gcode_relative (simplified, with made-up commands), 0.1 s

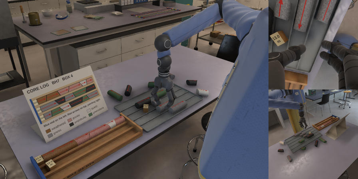R 499 -400 109, -4 0 -100, -100 9 4, 36, tips 0 -30 176, 15 29 178, -15 28 178. Base. Camera 102 650 857, 42 -75 -51, -87 -49 0

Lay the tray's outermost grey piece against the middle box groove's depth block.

G91 G1 X-11.2 Y-24.7 Z-0.6 A0.1 B0.1 C-3.2 S35.6
